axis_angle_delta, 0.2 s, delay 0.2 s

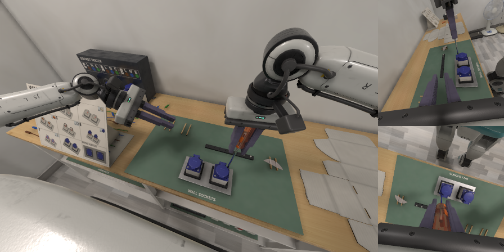R 388 -51 218, 0 0 -100, -15 99 0, 25. L 430 188 215, 26 -79 -55, -96 -19 -19, 20. Base. Camera 145 25 545, 64 21 -74, 31 -95 0

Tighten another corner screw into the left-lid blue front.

right position: 0.1 -0.2 -0.7; rotation: 0.00 0.01 -1.00 56.3; gripper: 0.0
left position: 0.0 0.0 0.0
base: 0.0 0.0 0.0
